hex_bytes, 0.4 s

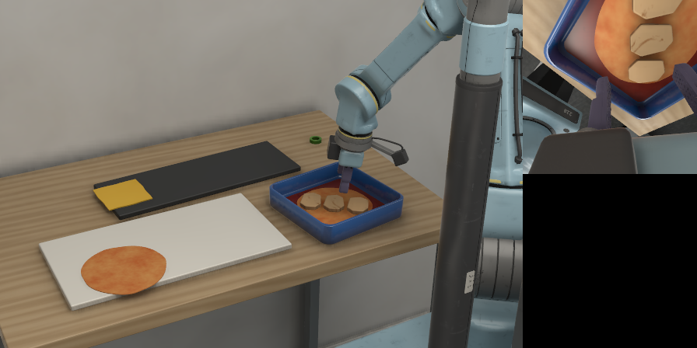R 151 797 1447, -13 99 4, 4 -4 100, 61. Camera 888, 0 47 88, 100 1 0

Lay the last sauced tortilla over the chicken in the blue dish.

BCE53488D6A7B9A5CA25A
